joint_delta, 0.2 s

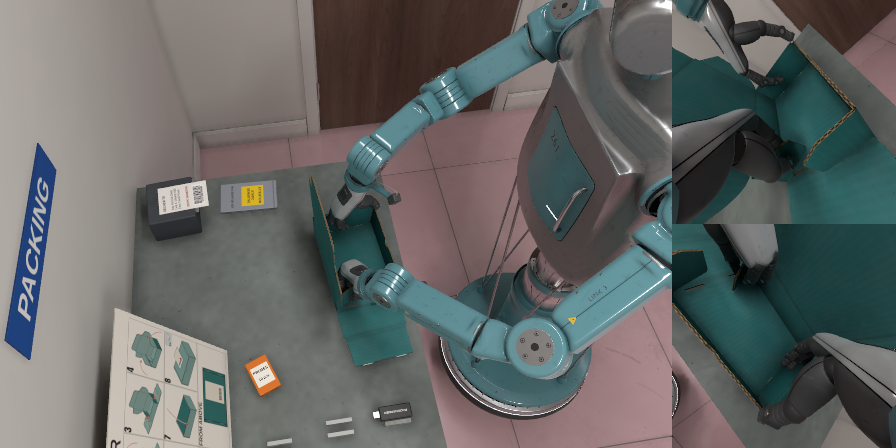R joints 49 12 -49 79 27 -96 27, 494 -115 63, -39 -24 -89, 89 16 -43, 70, tips 15 5 124, 21 89 126, 7 90 125. L joints 60 25 -78 73 67 -38 -28, 547 67 28, 21 6 -98, -36 93 -2, 0, tips 16 -42 122, 18 -54 125, 4 -52 123. Torso joints 369. Base. Camera 647 650 1211, -7 -55 -84, -99 16 -2

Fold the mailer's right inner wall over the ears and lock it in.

R564462485355559503406502t500499501i500501500m497499500 L491490495472511506479501t502480491i502516493m501505498 B500500500
